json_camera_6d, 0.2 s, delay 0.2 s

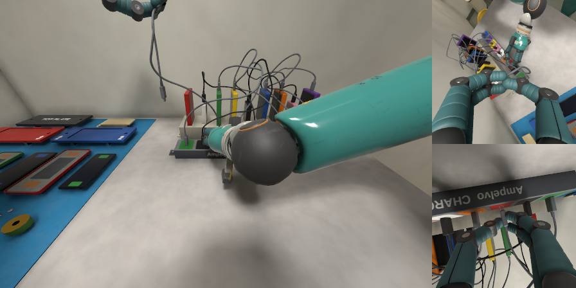R 11 -20 396, -18 -12 98, -98 -7 -19, 1, tips 0 -9 144, 12 9 146, -12 10 146. L -97 -212 240, 58 67 46, -62 73 -29, 0, tips 0 6 130, 12 -4 131, -12 -3 131. Base. Head 0 33. Camera 259, 0 -84 -54
{"right": {"position": [0.011, -0.020, 0.396], "rotation": [-0.093, 0.990, 0.110, -0.979, -0.071, -0.189], "gripper": 0.001, "thumb": [0.000, -0.009, 0.144], "index": [0.012, 0.009, 0.146], "middle": [-0.012, 0.010, 0.146]}, "left": {"position": [-0.097, -0.212, 0.240], "rotation": [0.531, 0.110, -0.840, -0.615, 0.732, -0.293], "gripper": 0.000, "thumb": [0.000, 0.006, 0.130], "index": [0.012, -0.004, 0.131], "middle": [-0.012, -0.003, 0.131]}, "base": [0.000, 0.000, 0.000], "head": [-0.001, 0.576]}

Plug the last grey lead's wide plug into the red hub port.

{"right": {"position": [0.012, -0.017, 0.398], "rotation": [-0.091, 0.990, 0.105, -0.980, -0.070, -0.188], "gripper": 0.000, "thumb": [0.000, 0.023, 0.122], "index": [0.012, -0.017, 0.131], "middle": [-0.012, -0.017, 0.131]}, "left": {"position": [-0.097, -0.213, 0.240], "rotation": [0.531, 0.109, -0.840, -0.615, 0.732, -0.293], "gripper": 0.000, "thumb": [0.000, -0.002, 0.124], "index": [0.012, 0.002, 0.127], "middle": [-0.012, 0.003, 0.127]}, "base": [0.000, 0.000, 0.001], "head": [-0.002, 0.575]}
